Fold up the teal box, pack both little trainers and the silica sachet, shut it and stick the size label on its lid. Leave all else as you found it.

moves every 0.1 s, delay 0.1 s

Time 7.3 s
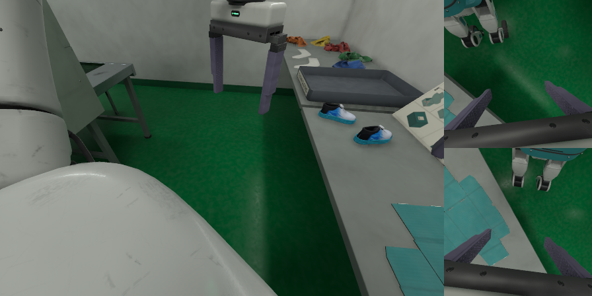C543 R579538278500600500430500571128e588485202 L508549343500600500430500571128e433487324 E546543

B551501515
B542501512
B532500510
B522500507
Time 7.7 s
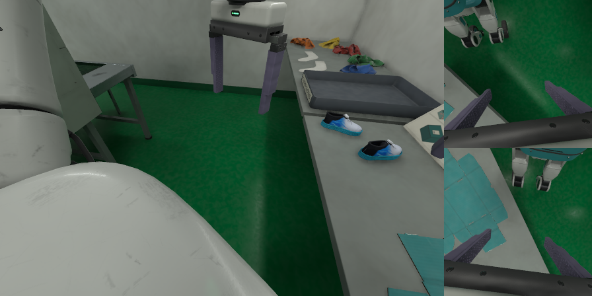C543 R579539278500600500430500571128e589485203 L508549343500600500430500571128e434487325 E546543

B512500504
B504500499
B501500491
B502500480
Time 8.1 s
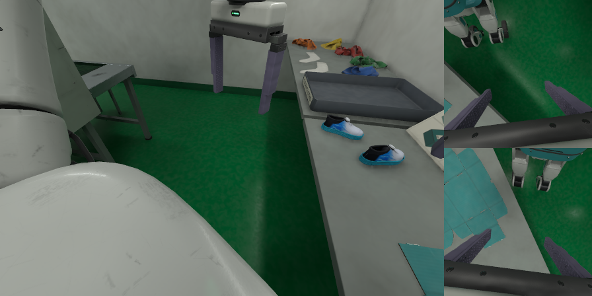C543 R579538278500600500430500571128e591485205 L508549343500600500430500571128e435487326 E546543

B505500470
R502501500 L502501501 B507500460
L502500500 B508500451
R501500499 B509499444
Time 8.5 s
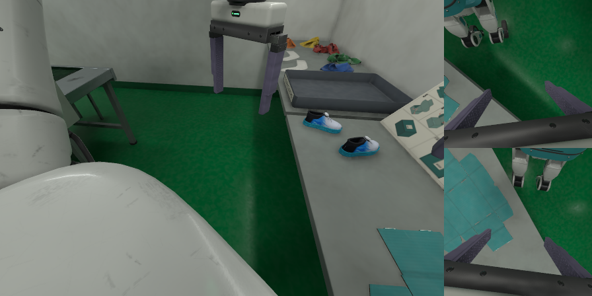C543 R579538278500600500430500571128e591485207 L508549344500600500430500571128e433487325 E546543

B510499437
B510499431
B511500427
B512500424
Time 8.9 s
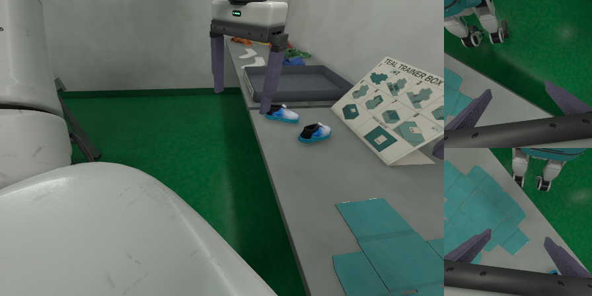C543 R579538278500600500430500571128e591485205 L508549343500600500430500571128e436487326 E546543

L501500500 B512499421
B512499420
B512499422
B511499424
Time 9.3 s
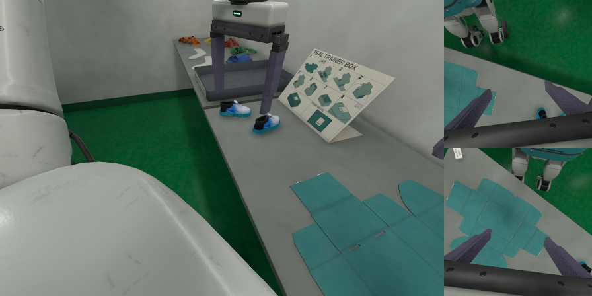C543 R579538278500600500430500571128e591485205 L509549343500600500430500571128e436487326 E546543

B511499428
R500500499 B510499432
B509499438
L499500500 B508500446
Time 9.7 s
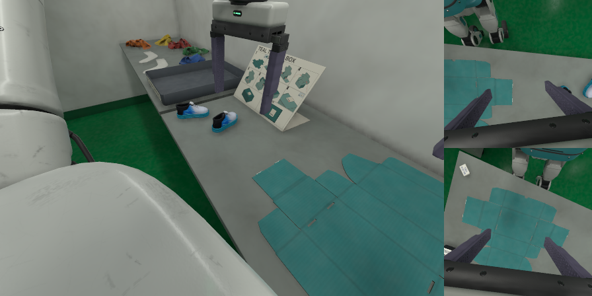C543 R579539278500600500430500571128e591485207 L509549343500600500430500571128e433487324 E546543

B507500454
R499499501 B506500463
L499500500 B504500472
L499500500 B503500483
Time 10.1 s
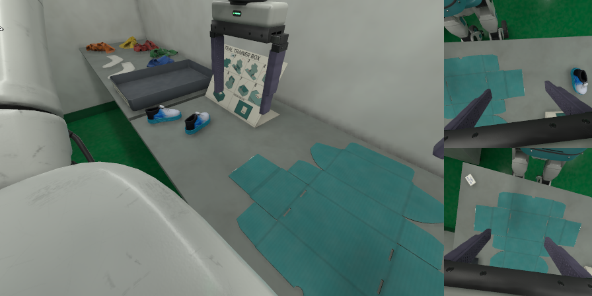C543 R579538278500600500430500571128e591485206 L508549343500600500430500571128e434487325 E546543

R498500501 L498500500 B501500493
hold
hold
L500500500
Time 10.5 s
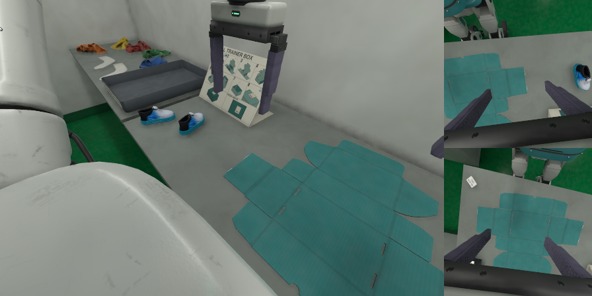C543 R579538278500600500430500571128e591485205 L508549343500600500430500571128e435487326 E546543

hold
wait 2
E493502
E471506
E439512
